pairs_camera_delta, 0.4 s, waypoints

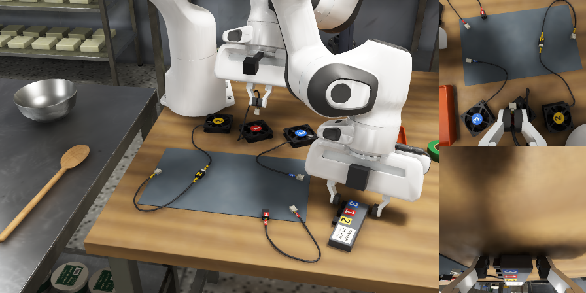R 246 102 902, -11 94 32, 88 24 -41, 61. L 80 -95 1039, -13 98 13, -94 -16 31, 4. Camera 614, -4 -83 -56

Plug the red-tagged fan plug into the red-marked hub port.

R: position x=+0 y=+0 z=+0 grip=-40 | L: position x=+0 y=+0 z=+0 grip=-4
